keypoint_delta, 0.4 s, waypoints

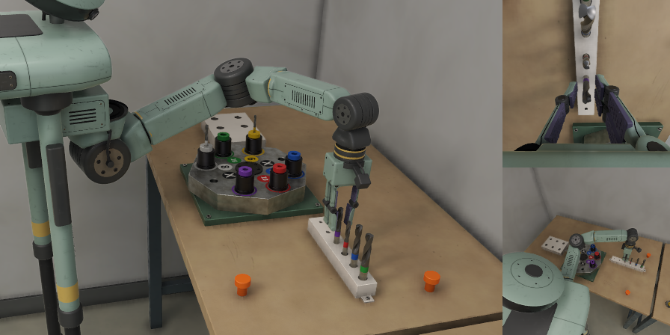R 228 692 1170, -1 100 0, -96 -1 -29, 30. Base. Camera 787, 2 44 90, 100 -5 0

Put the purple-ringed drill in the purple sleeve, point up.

R501526500470499492527499509 B500499500
